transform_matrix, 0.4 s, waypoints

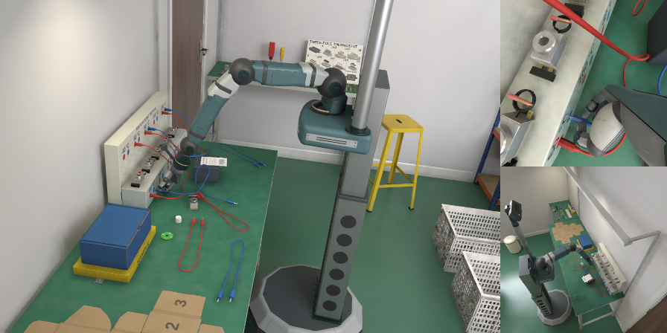R 662 226 832, 43 67 -61, 3 -68 -73, 1, tips 16 34 107, 19 54 110, 7 45 63. Base. Camera 48 1718 1824, 15 -87 -47, -97 -21 8
matrix: 0.903 0.031 0.429 0.662 -0.294 -0.683 0.669 0.226 0.313 -0.730 -0.607 0.832; gripper: 0.001; thumb: 0.016 0.034 0.107; index: 0.019 0.054 0.110; middle: 0.007 0.045 0.063
base: 0.000 0.000 0.000

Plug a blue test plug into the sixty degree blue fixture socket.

matrix: 0.902 0.032 0.430 0.663 -0.294 -0.685 0.667 0.226 0.316 -0.728 -0.608 0.832; gripper: 0.002; thumb: 0.016 0.031 0.107; index: 0.019 0.056 0.110; middle: 0.007 0.045 0.062
base: 0.000 0.000 0.001
